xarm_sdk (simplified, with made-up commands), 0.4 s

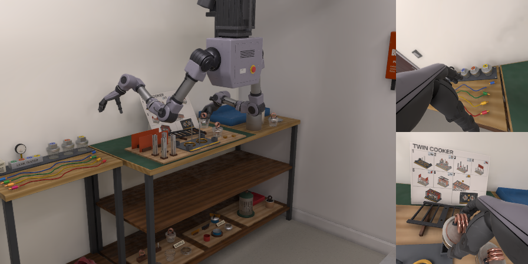R 502 -297 159, 17 40 -90, 92 -38 0, 75, tips 15 1 125, 24 90 126, 5 90 125, -14 86 122, -36 86 110. L 578 428 327, 12 -3 -99, -83 -55 -9, 96, tips 15 12 123, 26 -105 124, 5 -106 125, -16 -106 122, -40 -102 103. Base. Camera -1474 1831 897, 66 -69 -28, -72 -69 0
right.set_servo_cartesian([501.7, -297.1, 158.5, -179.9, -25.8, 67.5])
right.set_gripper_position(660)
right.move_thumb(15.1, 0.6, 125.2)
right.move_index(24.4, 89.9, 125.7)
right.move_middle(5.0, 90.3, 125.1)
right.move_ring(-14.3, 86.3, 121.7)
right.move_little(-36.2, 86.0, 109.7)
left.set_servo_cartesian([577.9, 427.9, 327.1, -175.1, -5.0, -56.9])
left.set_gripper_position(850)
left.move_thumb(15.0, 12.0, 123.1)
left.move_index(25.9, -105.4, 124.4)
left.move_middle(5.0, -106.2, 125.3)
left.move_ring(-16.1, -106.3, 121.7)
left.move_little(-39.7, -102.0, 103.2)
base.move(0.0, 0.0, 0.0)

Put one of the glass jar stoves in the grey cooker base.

right.set_servo_cartesian([473.1, -252.4, 142.9, -179.8, -26.3, 85.2])
right.set_gripper_position(531)
right.move_thumb(17.2, 18.8, 125.5)
right.move_index(23.5, 79.3, 125.7)
right.move_middle(5.0, 83.5, 124.4)
right.move_ring(-14.5, 86.9, 121.7)
right.move_little(-36.4, 86.0, 109.7)
left.set_servo_cartesian([578.0, 427.9, 327.2, -175.0, -5.0, -56.9])
